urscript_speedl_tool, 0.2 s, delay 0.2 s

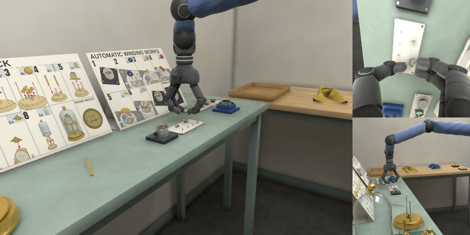R 26 268 957, 0 100 -1, -87 0 50, 19, tips 0 -22 159, 15 20 160, -15 20 160. Base. Camera 314, -1 29 96, 100 2 0

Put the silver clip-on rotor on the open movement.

speedl(in_tool([-0.003, 0.000, 0.005, 0.00, 0.00, 0.00]), a=5)
rq_move(222)
set_thumb([0.000, 0.000, 0.000])
set_index([0.000, 0.000, 0.000])
set_middle([0.000, 0.000, 0.000])
set_base([0.000, 0.000, 0.00])
